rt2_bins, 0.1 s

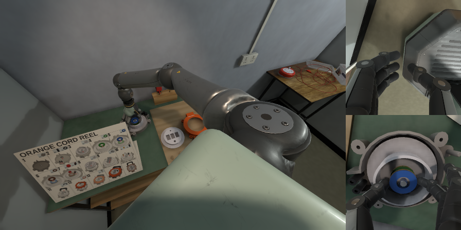R 640 -233 846, 0 4 -100, -8 100 4, 49, tips 0 -35 145, 23 78 145, 0 32 147, -23 79 145. L 121 284 435, 1 -1 -100, 1 -100 1, 13, tips 0 17 145, 23 -15 147, 0 -15 147, -23 -15 147. Base. Head -46 52. Camera 107 -54 1537, 43 -44 -79, -72 -70 0

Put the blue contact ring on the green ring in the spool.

0 128 128 132 128 128 128 147 128 128 128 128 128 128 128 129 128 128 128 128 128 128 128 128 128 128 227 128 128 128 128 128 128 128 128 128 128 128 128 128 128 128 128 128
